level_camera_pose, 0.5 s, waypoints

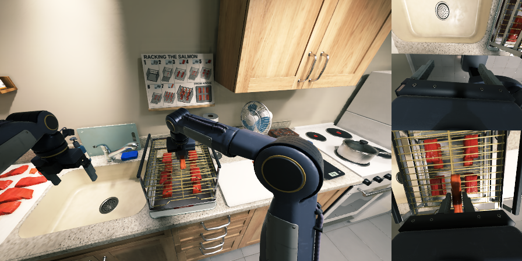R -62 419 443, -3 97 26, 99 -1 14, 26. L -427 393 301, 0 100 0, 99 0 14, 110. Base. Head -8 32. Camera 887, 0 53 85, 100 0 0
R484605361497597526599499514026 L393598325500600500599500514110 B500500500 E500500

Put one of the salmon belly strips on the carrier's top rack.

R458615361496597526599500515024
